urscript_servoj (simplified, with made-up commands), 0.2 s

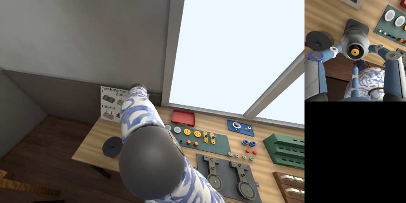R joints -96 30 -63 107 30 62 119, 349 310 288, 0 0 -100, -14 -99 0, 76, tips 0 -46 147, 40 23 147, -40 23 147. Torso joints 579. Base. Camera 19 170 845, 68 16 -71, 23 -97 0
servoj([-1.6679, 0.5195, -1.0960, 1.8628, 0.5225, 1.0823, 2.0762])
rq_move(119)
set_thumb([0.000, -0.046, 0.147])
set_index([0.040, 0.023, 0.147])
set_middle([-0.040, 0.023, 0.147])
set_torso([0.579])
set_base([0.000, 0.000, 0.0000])

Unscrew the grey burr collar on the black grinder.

servoj([-1.6525, 0.5364, -1.0732, 1.8891, 0.5451, 1.0440, 2.0577])
